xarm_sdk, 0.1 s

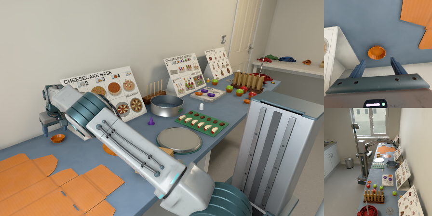R 188 -776 55, 5 -40 -91, 99 13 0, 73. Base. Camera 339 128 544, -60 -68 -42, -76 65 3
arm.set_servo_cartesian([188.0, -775.9, 54.5, -179.7, 23.8, 97.3])
arm.set_gripper_position(566)
base.move(0.0, 0.0, 0.0)

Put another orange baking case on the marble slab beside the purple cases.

arm.set_servo_cartesian([186.4, -777.6, 32.8, -179.7, 23.8, 97.3])
